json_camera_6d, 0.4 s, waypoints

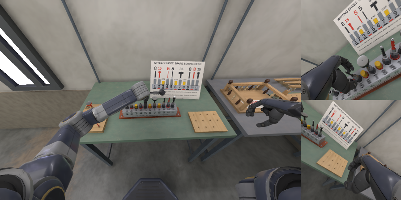R 441 80 421, -1 69 72, 0 -72 69, 36, tips 15 21 125, 24 72 126, 7 72 125, -10 40 66, -21 40 59. L -33 11 664, 0 65 76, 5 76 -65, 32, tips 15 -23 124, 23 -70 126, 7 -71 125, -10 -41 64, -22 -40 58. Base. Head 0 46. Camera 615, 0 -70 -72
{"right": {"position": [0.441, 0.080, 0.421], "rotation": [-1.000, -0.005, -0.009, -0.003, -0.720, 0.694], "gripper": 0.036, "thumb": [0.015, 0.021, 0.125], "index": [0.024, 0.072, 0.126], "middle": [0.007, 0.072, 0.125], "ring": [-0.010, 0.040, 0.066], "little": [-0.021, 0.040, 0.059]}, "left": {"position": [-0.033, 0.011, 0.664], "rotation": [0.999, -0.034, 0.032, 0.047, 0.757, -0.652], "gripper": 0.032, "thumb": [0.015, -0.023, 0.124], "index": [0.023, -0.070, 0.126], "middle": [0.007, -0.071, 0.125], "ring": [-0.010, -0.041, 0.064], "little": [-0.022, -0.040, 0.058]}, "base": [0.000, 0.000, 0.000], "head": [-0.003, 0.798]}

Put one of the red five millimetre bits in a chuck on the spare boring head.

{"right": {"position": [0.441, 0.080, 0.421], "rotation": [-1.000, -0.004, -0.009, -0.003, -0.720, 0.694], "gripper": 0.036, "thumb": [0.015, 0.021, 0.125], "index": [0.024, 0.072, 0.126], "middle": [0.007, 0.072, 0.125], "ring": [-0.010, 0.040, 0.066], "little": [-0.021, 0.040, 0.059]}, "left": {"position": [-0.050, -0.017, 0.628], "rotation": [0.999, -0.034, 0.031, 0.046, 0.757, -0.652], "gripper": 0.032, "thumb": [0.015, -0.023, 0.124], "index": [0.023, -0.070, 0.126], "middle": [0.007, -0.070, 0.125], "ring": [-0.010, -0.040, 0.066], "little": [-0.022, -0.040, 0.059]}, "base": [0.000, 0.000, 0.000], "head": [-0.004, 0.799]}
